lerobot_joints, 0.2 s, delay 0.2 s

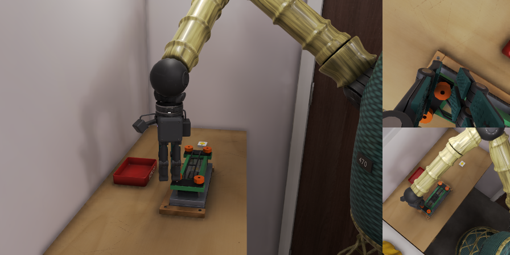R joints 135 26 42 116 -60 -55 60, 644 -80 987, 1 0 -100, 7 -100 0, 25. Torso joints 609. Camera 631 663 1364, -5 -94 -34, -100 5 1
{"j1.pos": 134.9, "j2.pos": 26.0, "j3.pos": 42.1, "j4.pos": 116.4, "j5.pos": -59.6, "j6.pos": -55.0, "j7.pos": 59.7, "grip.pos": 22, "t1.pos": 608.8}

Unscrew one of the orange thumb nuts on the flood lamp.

{"j1.pos": 128.9, "j2.pos": 29.8, "j3.pos": 50.6, "j4.pos": 116.9, "j5.pos": -65.6, "j6.pos": -61.3, "j7.pos": 12.6, "grip.pos": 19, "t1.pos": 610.0}
